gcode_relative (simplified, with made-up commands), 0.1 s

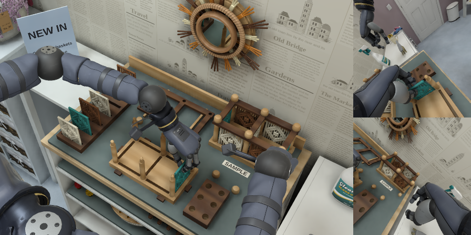R 568 -397 1017, 1 0 -100, 96 26 1, 9, tips 15 30 124, 15 64 125, 6 44 74, -10 40 66, -21 39 59. L 499 -179 925, 0 -3 -100, -15 99 -3, 3, tips 15 -38 124, 24 -56 125, 6 -56 126, -10 -43 56, -22 -42 51. Base. Camera -23 -618 1931, 48 43 -76, 68 -74 1

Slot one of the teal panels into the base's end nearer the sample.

T1 G91 G1 X0.0 Y0.0 Z0.0 A0.0 B0.0 C0.0 S9.4
T2 G91 G1 X0.3 Y-0.3 Z-3.0 A0.0 B0.0 C0.0 S0.0
